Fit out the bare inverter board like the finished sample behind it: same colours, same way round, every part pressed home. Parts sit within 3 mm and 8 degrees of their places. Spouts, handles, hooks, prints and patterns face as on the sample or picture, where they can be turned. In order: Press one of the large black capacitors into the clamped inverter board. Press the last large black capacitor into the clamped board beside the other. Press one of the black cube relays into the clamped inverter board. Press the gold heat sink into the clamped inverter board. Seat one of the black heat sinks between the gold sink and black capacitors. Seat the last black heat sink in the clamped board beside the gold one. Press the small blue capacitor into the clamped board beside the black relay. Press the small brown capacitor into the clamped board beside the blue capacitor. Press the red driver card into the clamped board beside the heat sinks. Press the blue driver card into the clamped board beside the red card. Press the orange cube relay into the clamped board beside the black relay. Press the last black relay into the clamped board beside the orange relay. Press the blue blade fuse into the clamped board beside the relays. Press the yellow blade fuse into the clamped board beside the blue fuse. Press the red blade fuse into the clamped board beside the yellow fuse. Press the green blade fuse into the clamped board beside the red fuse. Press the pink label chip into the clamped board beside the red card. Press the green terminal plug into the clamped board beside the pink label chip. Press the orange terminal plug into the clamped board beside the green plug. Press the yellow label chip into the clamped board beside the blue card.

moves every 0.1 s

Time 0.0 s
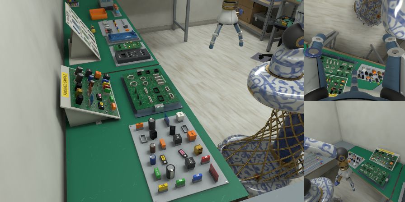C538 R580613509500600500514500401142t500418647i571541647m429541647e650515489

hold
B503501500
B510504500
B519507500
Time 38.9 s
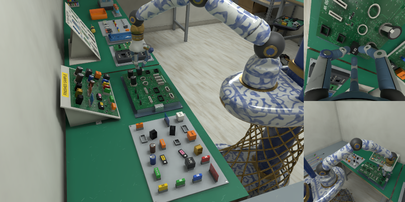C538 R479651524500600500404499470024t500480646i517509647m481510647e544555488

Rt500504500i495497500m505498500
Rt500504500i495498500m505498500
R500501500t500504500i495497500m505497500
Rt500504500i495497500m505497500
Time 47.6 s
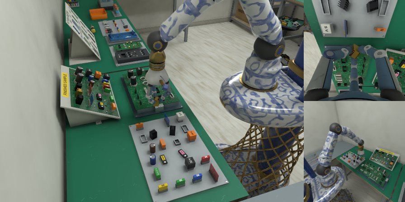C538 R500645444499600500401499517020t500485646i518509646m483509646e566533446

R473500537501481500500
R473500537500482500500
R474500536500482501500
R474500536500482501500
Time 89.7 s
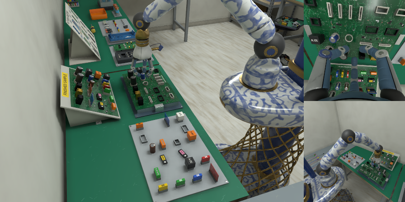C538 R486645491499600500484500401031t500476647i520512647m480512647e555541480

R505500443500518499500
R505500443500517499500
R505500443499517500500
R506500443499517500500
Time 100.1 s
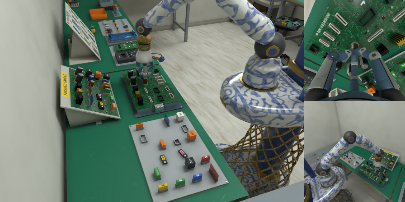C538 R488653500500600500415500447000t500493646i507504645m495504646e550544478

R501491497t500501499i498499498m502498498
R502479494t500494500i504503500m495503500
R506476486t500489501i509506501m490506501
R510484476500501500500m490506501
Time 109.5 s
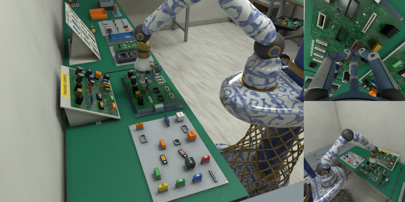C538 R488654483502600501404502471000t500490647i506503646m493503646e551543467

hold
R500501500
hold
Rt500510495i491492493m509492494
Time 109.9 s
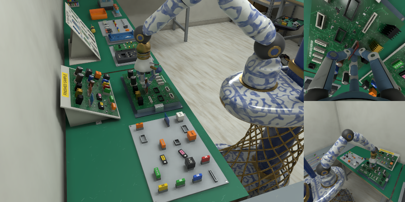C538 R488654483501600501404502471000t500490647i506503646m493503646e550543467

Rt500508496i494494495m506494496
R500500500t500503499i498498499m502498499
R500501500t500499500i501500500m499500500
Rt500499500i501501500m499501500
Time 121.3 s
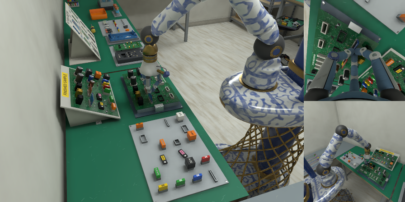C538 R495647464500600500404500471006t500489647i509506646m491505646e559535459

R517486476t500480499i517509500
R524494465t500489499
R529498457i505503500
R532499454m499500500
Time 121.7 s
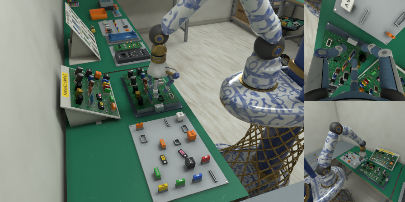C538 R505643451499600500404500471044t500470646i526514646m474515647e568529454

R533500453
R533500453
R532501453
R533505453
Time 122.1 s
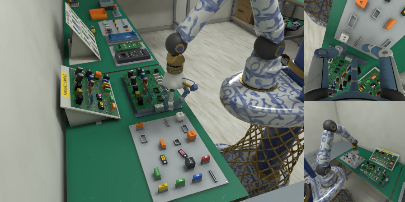C538 R519643431499600501404500471044t500470646i526515646m474515647e576526448

R532510454
R530516458499499499500
R525521465
R518521475
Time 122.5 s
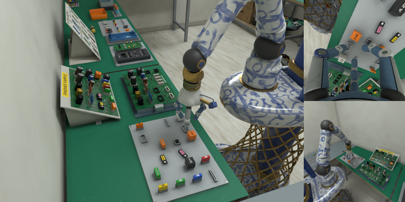C538 R532650414500600500404500471044t500470646i526515646m474515647e579527440

R511518485
R505512494
R501507499
hold
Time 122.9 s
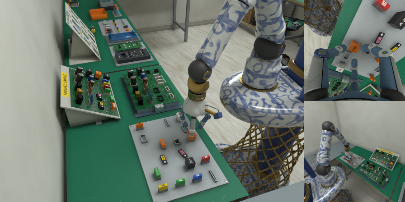C538 R535655409500600500404500470044t500470646i526515646m474515647e577529436

R500500500
hold
R500500500
hold
R500504500
R500509500
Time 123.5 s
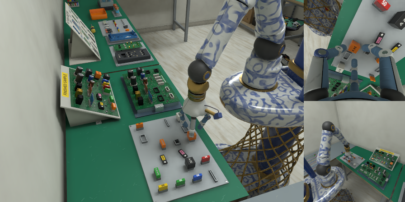C538 R535656409500600500404500470044t500470646i526515646m474515647e577530436

R500514500500499500500
R500515500t500502500i498499500m502499500
R501512500t500505500i496498500m504498500
R501508500m504498500
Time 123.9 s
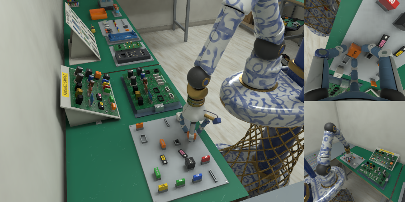C538 R535662409500600500405500470041t500472646i525514646m476514647e574533434

R500504500t500505500i496498500m504498500
Rt500505500i496498500m504497500
R500500500i496498500m504497500
Rt500505500i501500500m500500499
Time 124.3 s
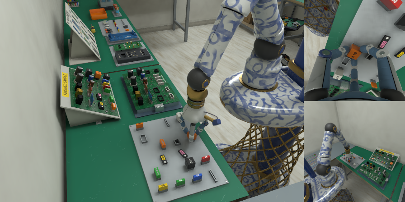C538 R534663409500600500405500470031t500478646i521512647m479511647e573533433

Rt500505500i501500500m500501500
Rt500501500i497498499m504498499
Rt500503498i492496497m509495497
Rt500504498i491495497m511494496
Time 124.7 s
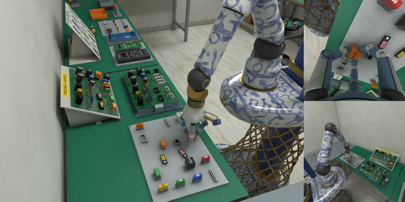C538 R535663409500600500405500470029t500480647i521511646m480511647e573533433

Ri492496497m509495496
R500496500t500504498i492497497
R500490501
R499479504
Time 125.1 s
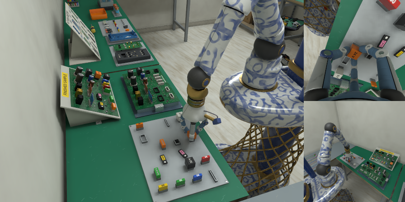C538 R534661409500600500405500470027t500480646i520511646m480510646e574532434

R497469508
R493468519
R488473530
R484484541
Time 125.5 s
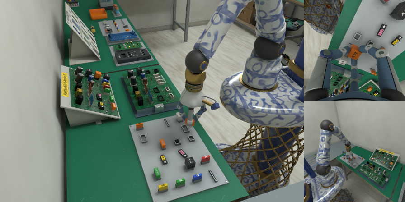C538 R532649417500600500405500470027t500480646i520511646m480510646e579526442

R482493548
R482499551
R482500552
R481500552501501501500
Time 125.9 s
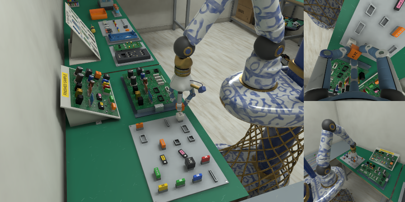C538 R524647438500600499405500469027t500480646i520511646m480510646e577525451

R481500552i492499497m508496497
R481500552
R481500552
R481500552e487506516
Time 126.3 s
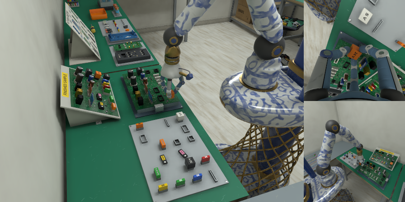C538 R516647460500600499405500470027t500480646i520511646m480510647e572526459

R481500552e486507516
R482500552e485509518
R481500553
R481500553
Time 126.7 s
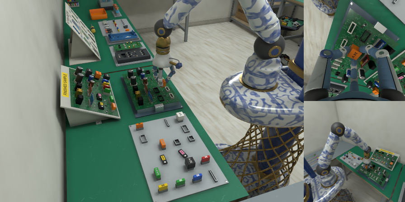C538 R507647482500600499405500470027t500480646i520511646m480510647e565530467

R482500552
R482500551
R482500552
R481500552
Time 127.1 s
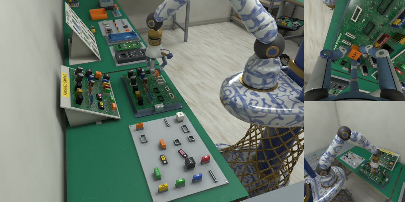C538 R499647503500600499405500470027t500480646i520511646m480510647e558536477

R482500551
R484503546500500501500
R486506539
R490510527
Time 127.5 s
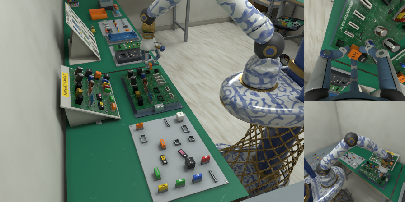C538 R492649523500600499405499470027t500480646i520511646m480510647e552545488

R494512516
R497510507
R499506502
R500502500
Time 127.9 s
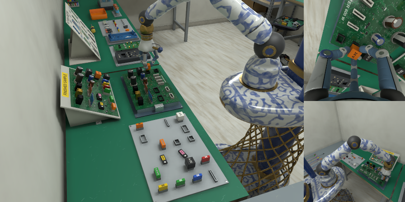C538 R490653527499600499405499470027t500480646i520511646m480510647e550549491

hold
hold
R500501500500499501500
R501503499500498501500
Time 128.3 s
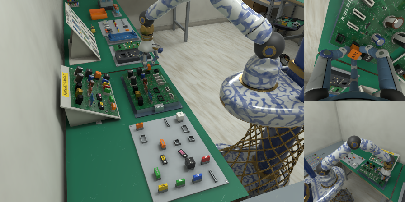C538 R490653527498600499405498469027t500480646i520511646m480510647e550549491

R501506499
R501508500
Ri493498498m510497497
R500502500
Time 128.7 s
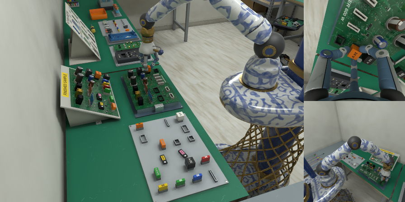C538 R490656527498600499405498469028t500480646i520511646m480511647e549550491

hold
hold
R500501500t500502499i494498498m507497497
R500502500t500501500i498499499m502499499
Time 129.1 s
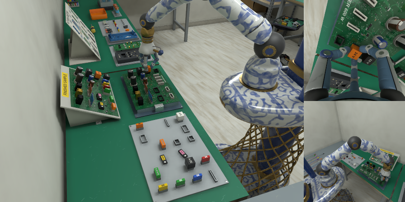C538 R490656527498600499405498469028t500480646i520511646m480511647e549550491

Rt500499500i500501500m499500500
Rt500499500i501501500m499501500
Rt500498500i502502500m498501500
R500500500t500497500i502502500m498502500
R500493500t500496500i503503500m497503500
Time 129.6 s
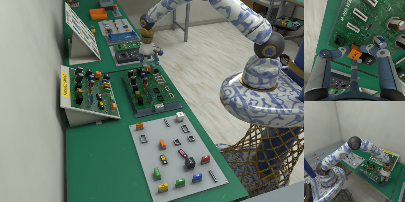C538 R490657527498600499405498469033t500478646i522513646m478512647e549550491

R500486500500500499500i501501500m498501500
R501484500m499500500
R501487500501500499500t500502501i498498500m504498500
Rt500504501i496497500m505497500
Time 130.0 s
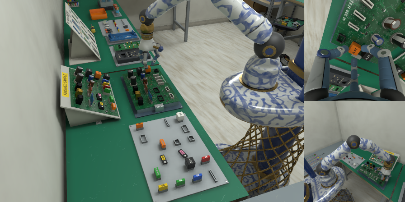C538 R491651527499600500405499469036t500475646i523514646m477513647e551548490

R500500499m505497499
Rt500505500i496498500m505497500
R500501500t500506500i496498500m505497500
Rt500506500i496498500m505498500
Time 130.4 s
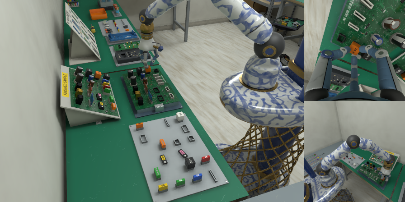C538 R491651527500600500405500469024t500481647i519511647m483509647e551548490

R500501500t500506500i496498500m505497500
Rt500506500i496498500m505497500
Rt500506500i496498500m505497500
R500500500t500506500i496497500m505497500
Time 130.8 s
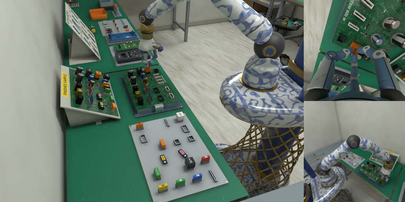C538 R490651527500600500405500469011t500489647i514508647m489506647e550548490

Rt500506500i496497500m505497500
R500501500t500505500i495497500m505497500
Ri495498500m505497500
R500504500i495497500m504497499
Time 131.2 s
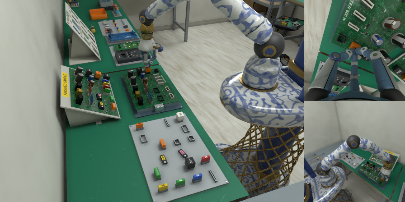C538 R490651527500600500405500469001t500494648i510505647m493504648e550548490

R500508500i495497500
R501512500t500504498i498499499m504497498
R501515499t500506497i494497496m508495496
R501516499499500499500t500510495i490495494m512493493
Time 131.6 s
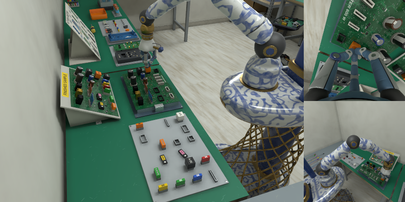C538 R490652527499600501405499469000t500494647i508505647m494504648e550549490

Rt500511494i488493492m514491491
hold
Ri489493493m514491492
R500513498
R500509498
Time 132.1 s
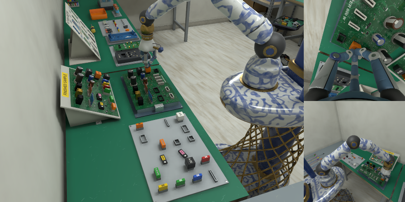C538 R490652528499600501405499469000t500495647i507505646m494505647e550549490

R501502498
R501490496t500501498i497497497m506496496
R502478492t500487500i510505500m491504499
R505477482t500481499i518510500m481510499
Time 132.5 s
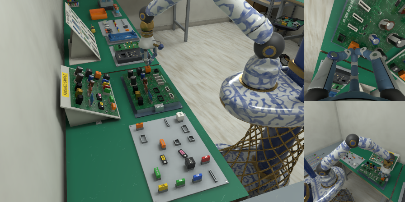C538 R491646525500600500405500469007t500488646i510506646m491505646e552546489

R507486470t500478500i518511501m481511500
R509494458t500486500i512507501
R512498450
R513499445e511482470
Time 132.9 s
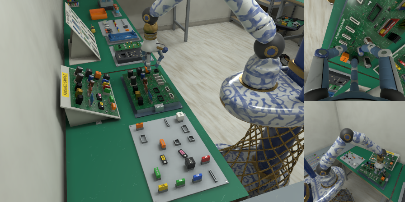C538 R496644507499600500405499469043t500470646i525515647m475515646e557538480

R513499444
R513500444
R514500444
R514499444
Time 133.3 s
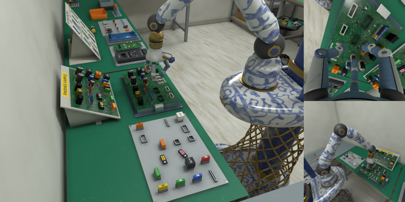C538 R502644483499600500405499469043t500470646i526515647m474515646e563532469

R514499444500501499500
R513500444
R513500444
R513500444
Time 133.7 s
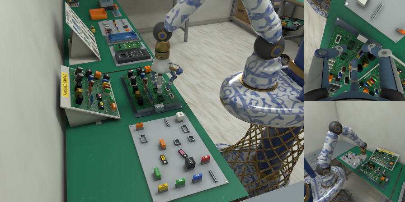C538 R508644459500600501405500470043t500470646i526515647m474515646e568528459

R514500444499500500500
R513500443
R514500443
R514500444
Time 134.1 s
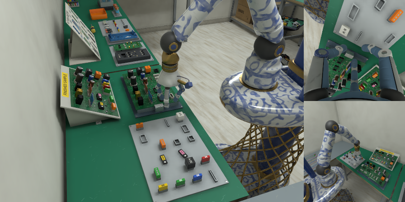C538 R514644435500600501405500470043t500470646i526515647m474515646e572527450

R514500444
R513500444
R513500444
R514500444
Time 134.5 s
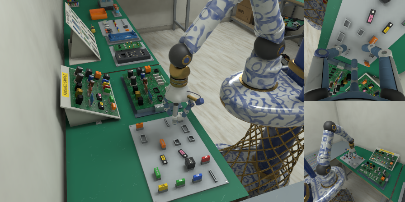C538 R520644412500600501405500470043t500470646i526515647m474515646e575529441

R514500444499501500500
R514503444
R513508445
R512514450
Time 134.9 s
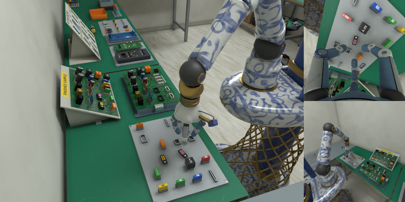C538 R526646388500600501404500471043t500470646i526515647m474515646e576533430

R510519457
R507521470
R505519482
R503512493
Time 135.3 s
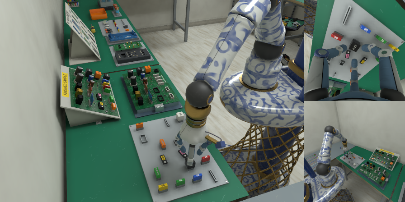C538 R529655377500600501404500471043t500470646i526515647m474515646e574540420

R500506498499500500500
R499502500
hold
hold
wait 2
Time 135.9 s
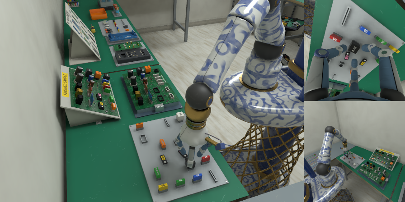C538 R529656377500600500404500471043t500470646i526515647m474515646e574541420

R500504501
R499509501
R499514501
R500516501t500502500i497498500m502499500
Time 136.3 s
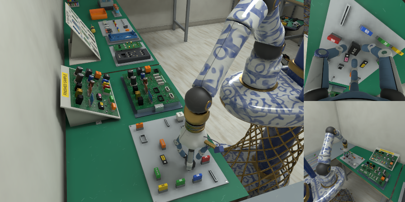C538 R528660377500600500404500471043t500470646i526515647m474515646e572543419

R500513500t500505500i495497500m504498500
R500509500
Rt500504500i495497500m504498500
Rt500504500i495497500m504497500
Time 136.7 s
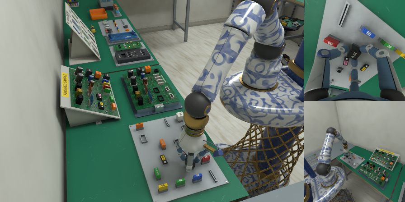C538 R528663377500600500404500471033t500476646i521512647m478513646e571545418

Rt500504500i499500499
Rt500504500i500500499m499500500
Rt500501500i496498499m502499499
Rt500503498i491495497m507496497
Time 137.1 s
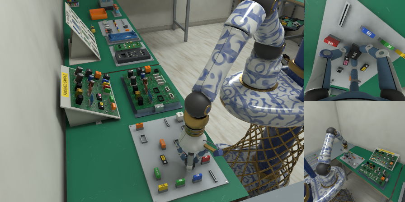C538 R528663377500600500404500471030t500478647i520511647m479512647e571545418

Rt500505498i489494496m510495496
Rt500503499i493497498m507497498
Rt500503499m506498498
R500496501
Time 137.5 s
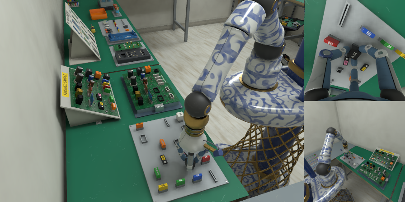C538 R528663377500600500404500471029t500479646i520510647m480511646e571545418

R500489501
R499477505i492497497
R498468510
R497467522
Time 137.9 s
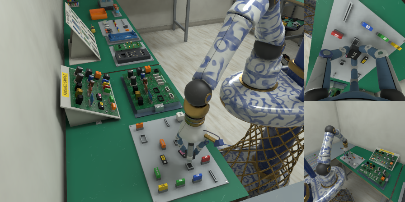C538 R528653380499600500404499471029t500479646i520510647m480511646e574540422

R495474534m507498498
R492485546t500504498i491497496m508497497
R491494552t500505498i490496496
R491499555e501489523
